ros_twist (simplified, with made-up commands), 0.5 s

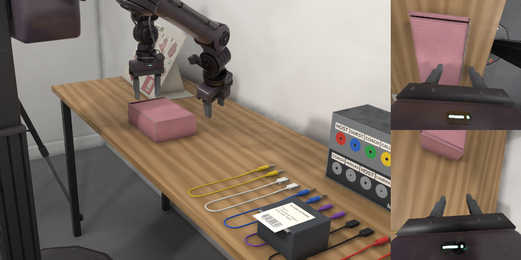R 418 -378 962, 34 38 -86, 91 11 40, 50. L 373 -74 937, 0 0 -100, -99 13 0, 64. Base. Camera -505 -1442 1446, 58 73 -37, 78 -62 1

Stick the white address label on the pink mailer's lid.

right_twist: {linear: {x: 0.201, y: -0.184, z: 0.012}, angular: {x: -0.13, y: -1.15, z: 0.03}}
right_gripper: {position: 0.050}
left_twist: {linear: {x: 0.001, y: 0.000, z: 0.000}, angular: {x: 0.00, y: 0.00, z: 0.00}}
left_gripper: {position: 0.064}
cmd_vel: {linear: {x: 0.000, y: 0.000}, angular: {z: 0.000}}
